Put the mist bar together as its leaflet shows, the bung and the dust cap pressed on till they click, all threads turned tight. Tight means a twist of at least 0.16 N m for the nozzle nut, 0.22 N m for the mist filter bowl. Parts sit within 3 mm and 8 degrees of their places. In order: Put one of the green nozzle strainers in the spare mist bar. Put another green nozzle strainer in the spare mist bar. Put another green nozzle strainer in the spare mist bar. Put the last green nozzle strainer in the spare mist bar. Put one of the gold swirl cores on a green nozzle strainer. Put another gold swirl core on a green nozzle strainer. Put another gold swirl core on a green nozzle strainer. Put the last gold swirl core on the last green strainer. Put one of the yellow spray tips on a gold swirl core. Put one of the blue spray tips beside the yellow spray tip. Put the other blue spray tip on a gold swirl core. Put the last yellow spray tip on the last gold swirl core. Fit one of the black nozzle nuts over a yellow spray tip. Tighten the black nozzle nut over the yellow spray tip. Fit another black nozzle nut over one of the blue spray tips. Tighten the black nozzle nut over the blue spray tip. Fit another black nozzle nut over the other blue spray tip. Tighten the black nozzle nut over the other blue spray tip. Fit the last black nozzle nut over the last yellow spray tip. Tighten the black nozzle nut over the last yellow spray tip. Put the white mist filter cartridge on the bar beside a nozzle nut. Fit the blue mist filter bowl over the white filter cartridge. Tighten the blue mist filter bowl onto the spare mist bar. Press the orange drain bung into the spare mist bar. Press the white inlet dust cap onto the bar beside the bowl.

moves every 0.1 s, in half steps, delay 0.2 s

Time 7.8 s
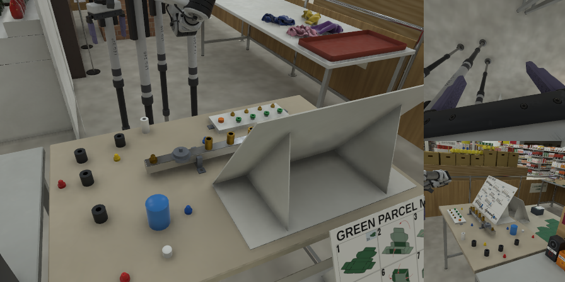C537 R405597537500600501431500428110e491559514

hold
B502498495
B507493484
B514487468
B521480452
B526474439
B529470430
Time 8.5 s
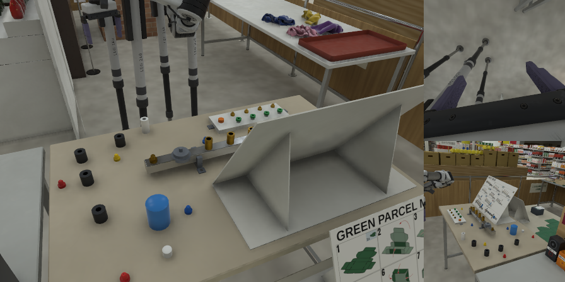C537 R395597531500600500424500435110e482559503

B530468427
B530469428
B528472434
B524477444
B518482457
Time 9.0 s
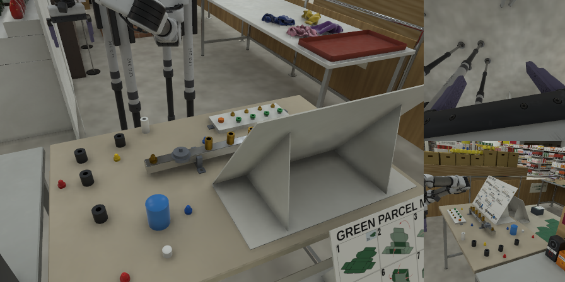C537 R372597521500600501411500453110e447559473

B511489473
hold
hold
hold
hold
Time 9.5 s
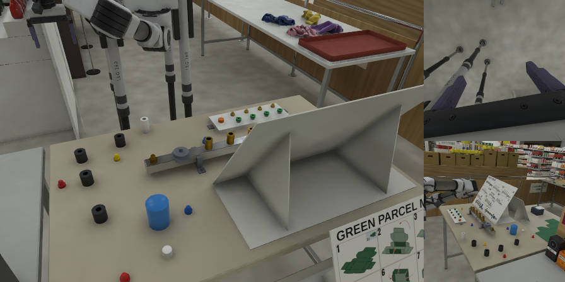C537 R363597520500600501408500461110e433559465

hold
hold
hold
R512502492500500500460
R527508481500498500460
R554514465499498502460
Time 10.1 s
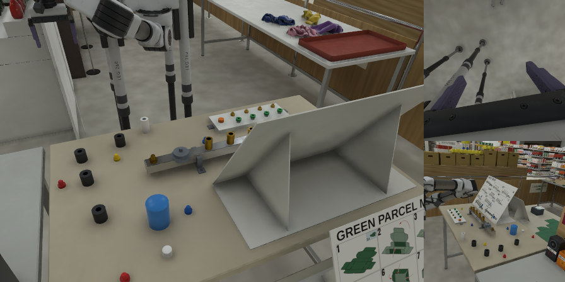C537 R363597520500600501408500461110e434559465

R574518450499496502500
R590522440498496499460
R597522436500496497460e627534496
R597522436501496498460e637524512
R597522436501496498473e644514529
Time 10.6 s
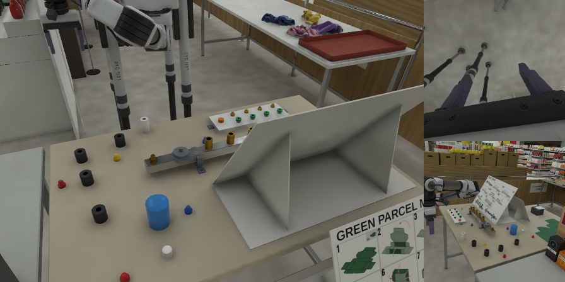C537 R380601508499600500409499459072e457567461

R597524436498496499500e642510543
R597524436498496499500e642506558
R597524436498496499500e636504572
R599522437501496498500e624512577
R600524441501496498500e614514585
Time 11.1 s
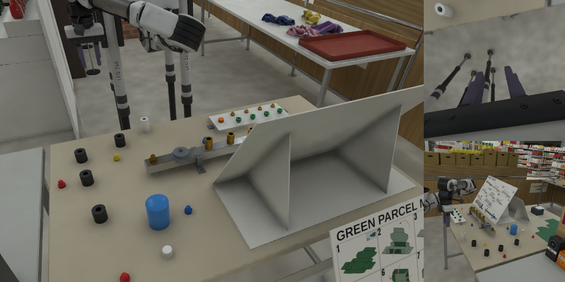C537 R406608490499600500410499455037e493570473

R602524445500496500500e604512594
R606524453498494499500e596502606
R609524462e585510607
R611524471500496497500e576504615
R612526480500496500500e566518614
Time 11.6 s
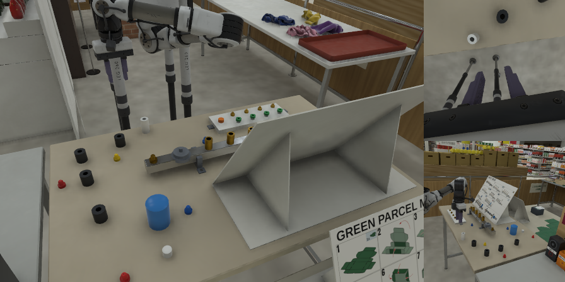C537 R429613478499600500412500452037e519573498

R614524490498494499500e559516622
R615524498e549520624
R615524507500496497500e538520622
R615524517501496498500e527510631
R615524522500496500500e516512632
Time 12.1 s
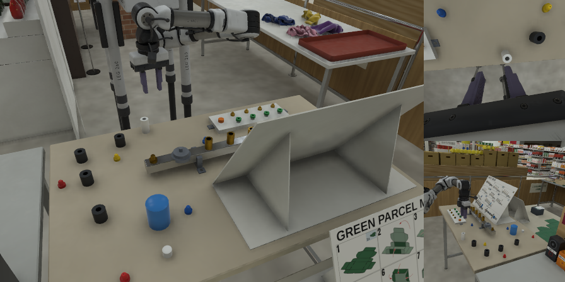C537 R461620475500600500414500449037e533578528

R614522527500496500500e508520626
R613524528501496498500e499510621
R612524530500494497500e490508610
R612522530500494497500e488518597
R612522530e488536582
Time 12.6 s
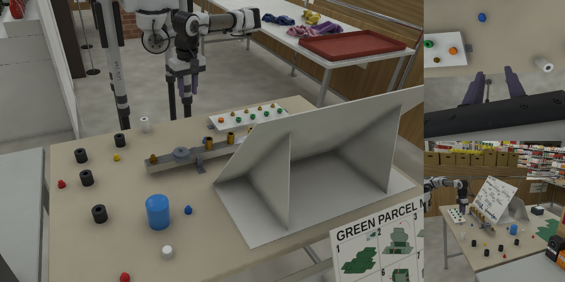C537 R487626481499600500416500446037e535581559

R613524528500496500500e484530574
R611524527500496500500e478496568
R611522527501496498500e479488558
R613522528501496498500e482500548
R613524528500494500500
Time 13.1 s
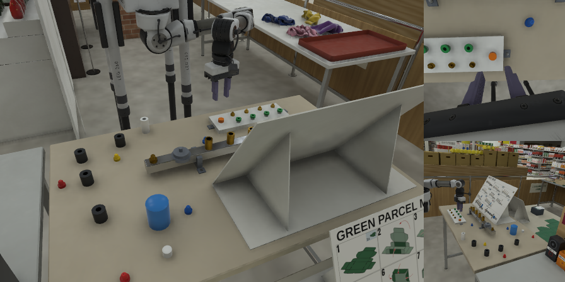C537 R515632488499600500418499443037e530585578

R613524528
R611522527500496497500
R608524527500496497500
R595526524500496497500
R577528518
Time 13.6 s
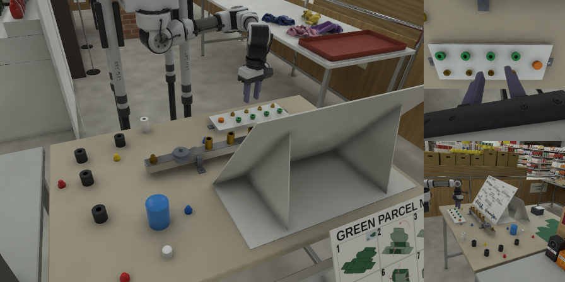C537 R543637495499600500420500440037e528589585

R548526509500498500500
R523524504
R506514500
hold
hold
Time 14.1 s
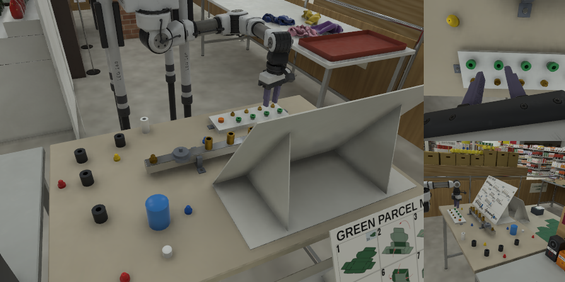C537 R557644499499600500421499439037e528593585

R493510496
R487520494
R485534493
R490542497
R494538498
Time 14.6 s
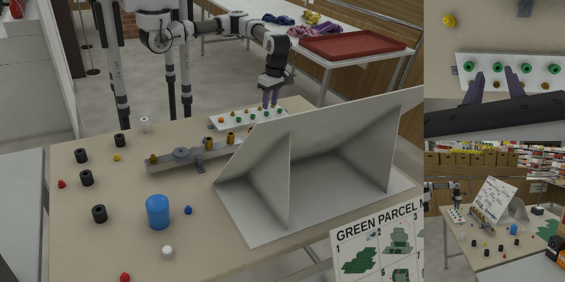C537 R556647498500600500421500438037e528594585

R498526499
R500510500
hold
hold
R500500500501500498474
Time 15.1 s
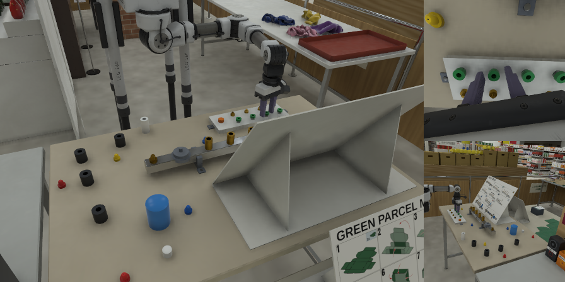C537 R555653497500600500421500438037e528597585

hold
hold
hold
hold
hold
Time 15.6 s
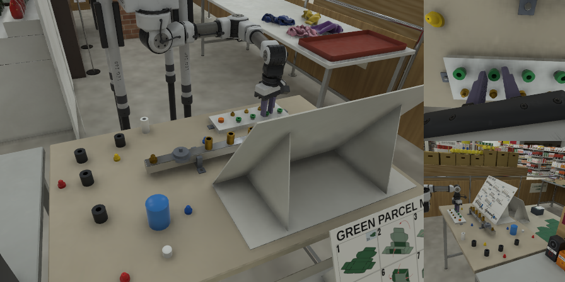C537 R555653497500600500421500438020e528597585

R500498500
R500486500
R500470497
R499444492500502500500
R498422480500504500500
R496420452500508500500
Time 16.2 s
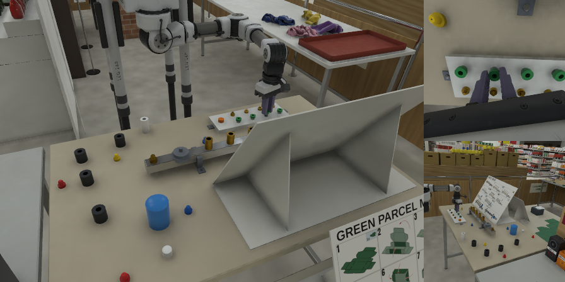C537 R555648497500600500421501439020e529594584

R496430425500510500500
R494448403500512500500
R492460396500512500500
R493468394500512500500
R493472397500512500500
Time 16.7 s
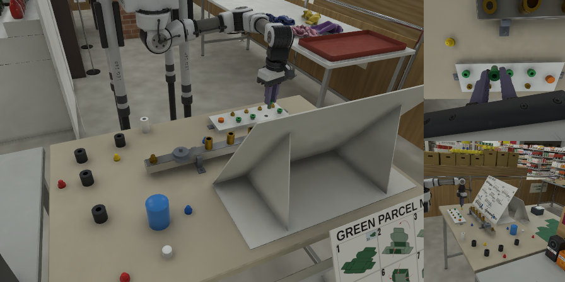C537 R553632481500600500417500445020e534585566

R494480408498510499500
R493490425498508499500
R495504454498506499500
R500514476
R501512493
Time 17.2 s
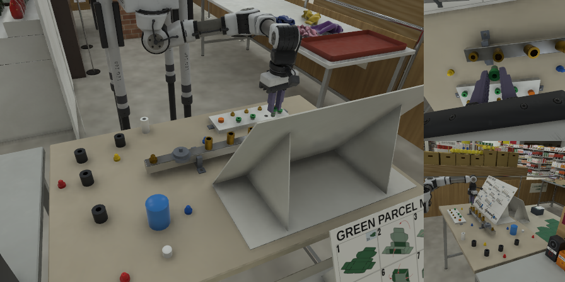C537 R551627459500600501412500452020e536582546

hold
hold
R500500500
hold
R500504500
R497508500
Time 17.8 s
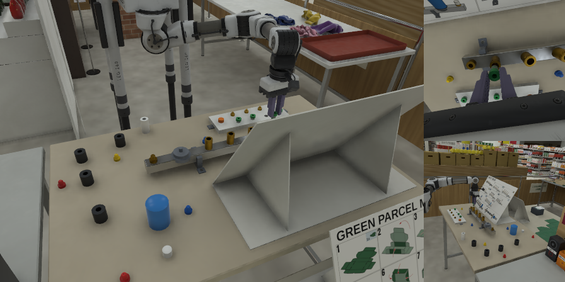C537 R551629457500600500412500453020e536583546

R497510500
R497510500
R500512500
R500512500
R500512500
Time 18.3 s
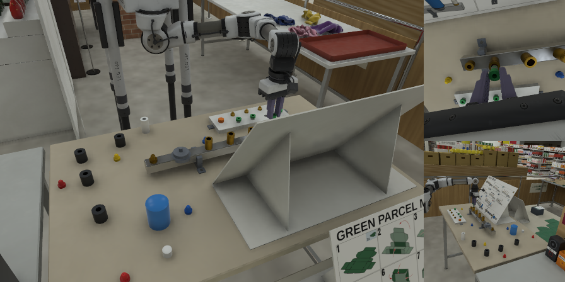C537 R551631457500600500412500453020e536584546

R500510500
R500512500
R500512500
R500512500
R500510500
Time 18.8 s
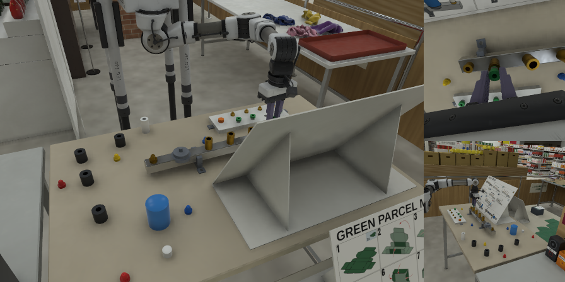C537 R551635457500600500412501453020e536586546

R500510500
R500512500
R500512500
R500512500
R500508500
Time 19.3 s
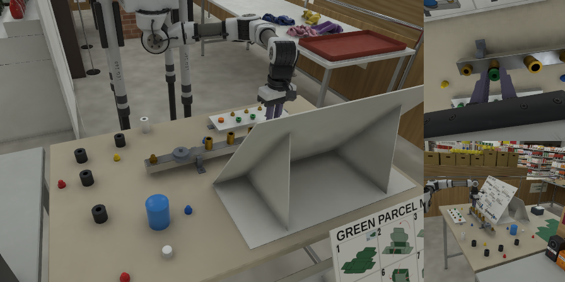C537 R551638457500600500412500453020e537587546

hold
R500502500
hold
hold
R500502500500500500514
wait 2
R500502500
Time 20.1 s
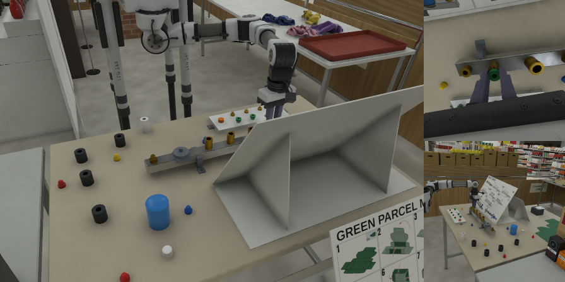C537 R551638457500600500412500453028e537587546

R500492500
R500478500
R506468518500496500500
R518466550500490500500
R530482579499486502504
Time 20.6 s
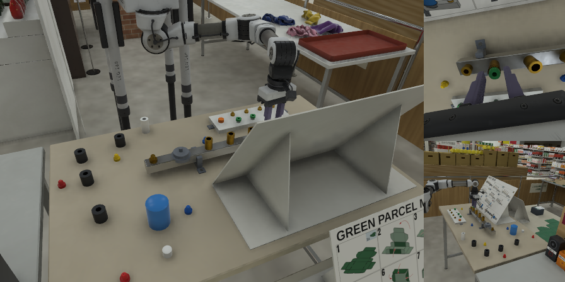C537 R551635458500600500412501453034e536586547

R536504597499484502500
R539524605502482501500
R540532608502480501500
R539532605500482500500
R538532603500482500500
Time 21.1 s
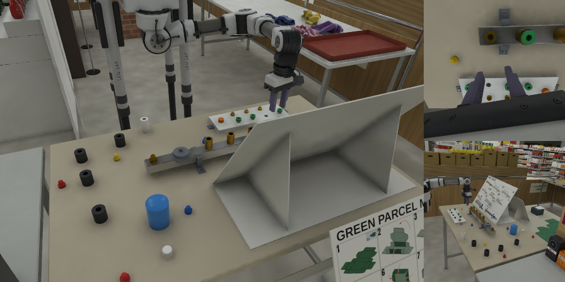C537 R560636481500600500420500440038e534587568

R534534595500484500500e477524570
R529538577500486500500e479528558
R518538552500490500500
R509532526
R502522510503498500500
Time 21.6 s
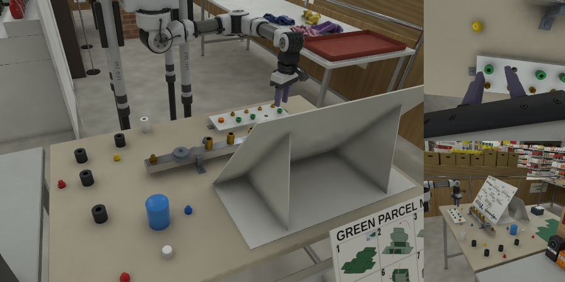C537 R568645502500600499428499430038e529593584

R502510501
hold
hold
hold
R502512501
R502524501
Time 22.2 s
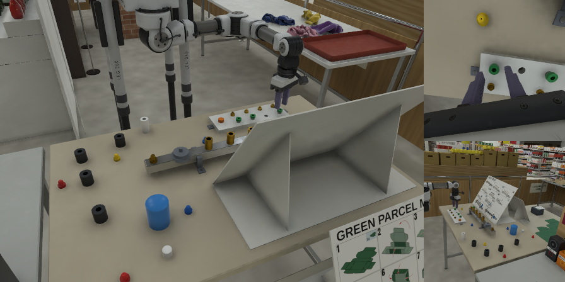C537 R568648503500600500429500430038e528594585

R502530501
R500522500
R500512500
hold
R500502500
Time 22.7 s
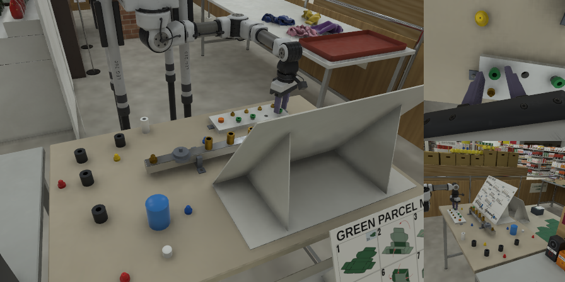C537 R569653503500600500429500430038e528596585

R500502500500500500474
hold
hold
hold
hold
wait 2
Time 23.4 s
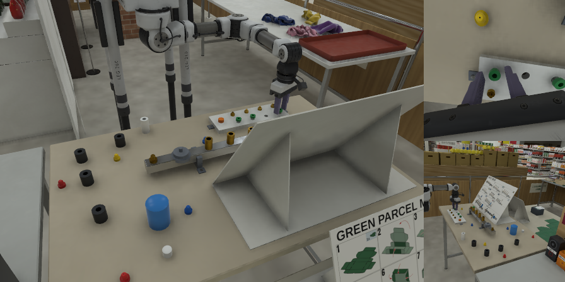C537 R569653503500600500429500430037e528597585

hold
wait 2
R500492500
R500480500
R498456496
R493432489500504500500
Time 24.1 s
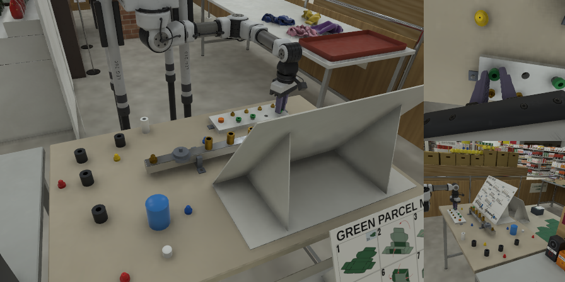C537 R569652503500600500429500430020e528596585

R481420470500510500500
R463430445500514500500
R450448423500518500500
R444466412500518500500
R442478408499518502500
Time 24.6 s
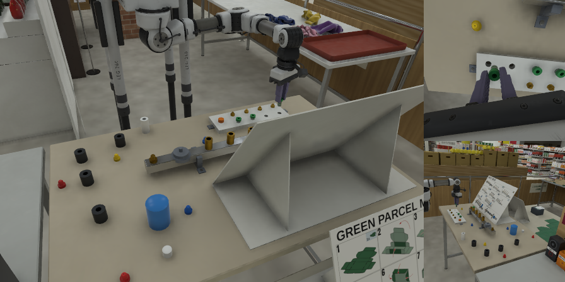C537 R562635494500600500423501436020e531587578

R439482405499518502500
R440482407500518500500
R440482407500518500500
R440482407500518500500
R442482408499518502500
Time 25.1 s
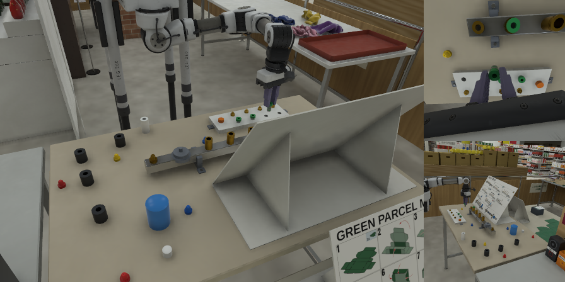C537 R549631473500600501415501448020e535583560

R445486416500516500500
R455494430498514499500
R468506449498510499500
R482514472
R492516488
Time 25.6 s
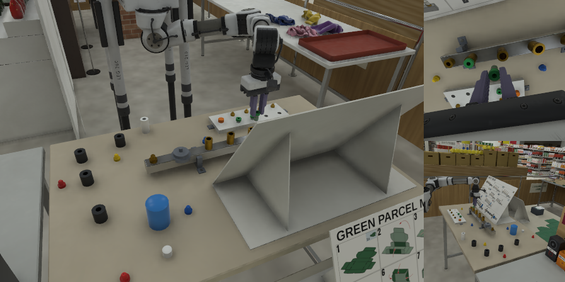C537 R535628452501600500408501460020e536581542

hold
hold
hold
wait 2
R502498501
hold
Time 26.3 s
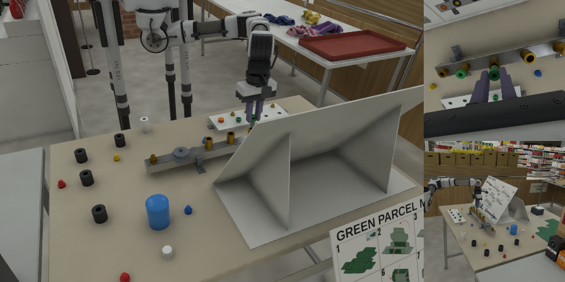C537 R534630450500600500408500461020e536582540

hold
hold
R500504500
R500508500
R500512500
R500512500
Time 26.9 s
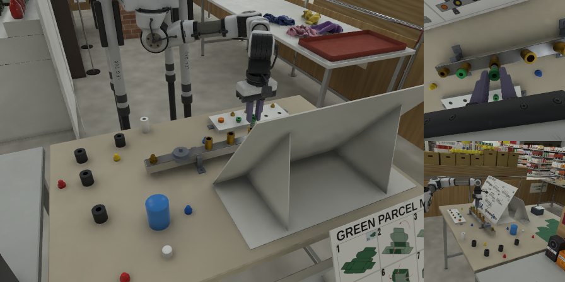C537 R534630450500600500408500461020e536583540

R500512500
R500512500
R502512501
R502512501
R500512500
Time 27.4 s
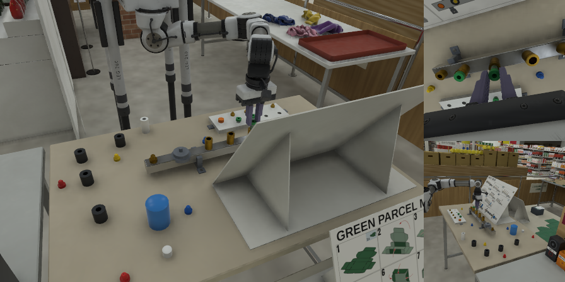C537 R534634450500600500408500461020e536584541

R500512500
R500512500
R500512500
R500512500
R500512500
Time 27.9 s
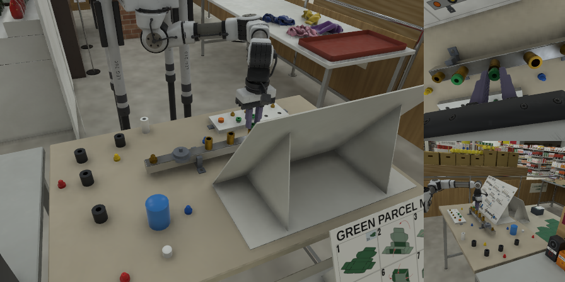C537 R534637450500600500408500461020e536586541

R500508500
hold
hold
R500500500500500500513
hold
hold
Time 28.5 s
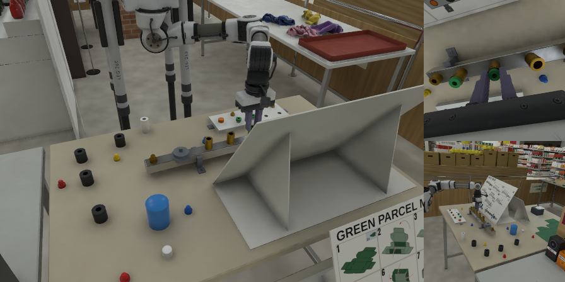C537 R534638450500600500408500461020e537586541

hold
hold
R500488500
R500476506
R505470528
R509474555500498500504
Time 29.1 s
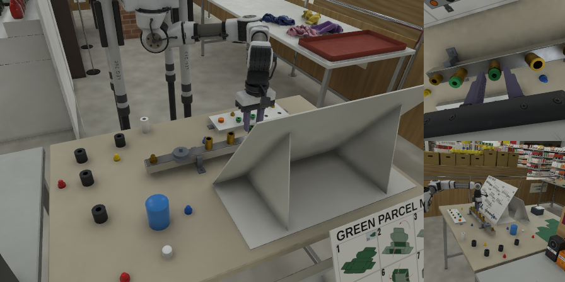C537 R534637450500600500408500461033e536585541

R515494581
R514516594502498501500
R516530601502498501500
R515532600502496501500
R516532598e481528597
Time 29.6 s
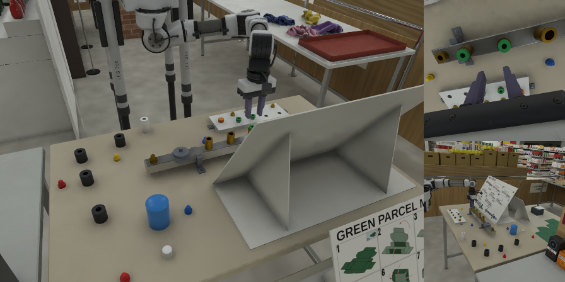C537 R537635467500600500408500460037e535586560

R514534591500498500500
R512536576500498500500
R509534557
R505530534502498501500
R503524515
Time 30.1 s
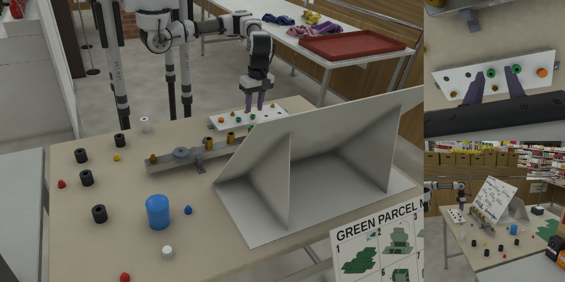C537 R540644489500600500409500458037e530592581

R500514503
hold
hold
R500512500
R501526498
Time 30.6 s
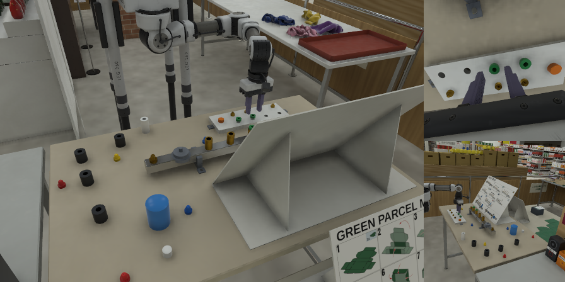C537 R541648492500600500410500457037e530594582

R500530500
R500524500
R500512500
R500506500
hold
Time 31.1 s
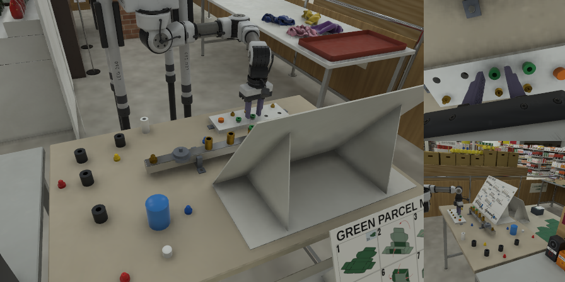C537 R541653492500600500410500457037e530596582

R500500500500500500474
hold
hold
hold
hold
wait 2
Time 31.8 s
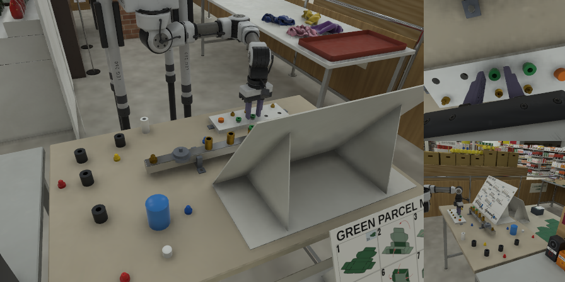C537 R541653492500600500410500457020e530596582

hold
R500492500
R500480500
R498456496
R493430486
R483418464500502500500
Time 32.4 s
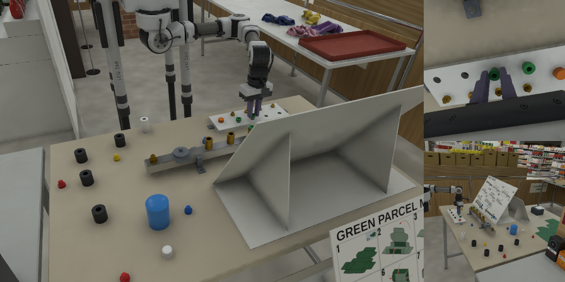C537 R541649492500600500410500457020e530594582

R470428437
R459448415500502500500
R453464404500502500500
R451474400500504500500
R450478399
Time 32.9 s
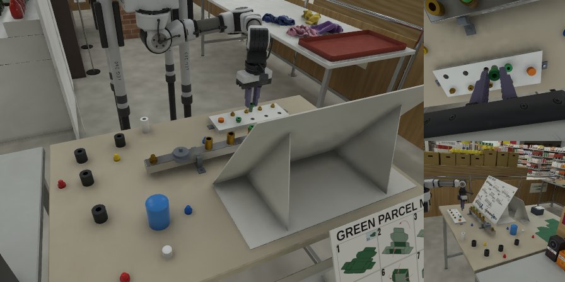C537 R534634478500600501409500458020e534585566

R451478397
R451478400497502500500
R455484408
R461492419498502499500
R471502441500502500500
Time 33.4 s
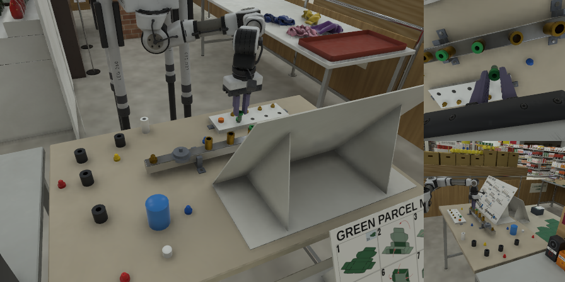C537 R522628453500600500408500461020e536580540

R483512467
R495514488
R500508497
hold
R500500500
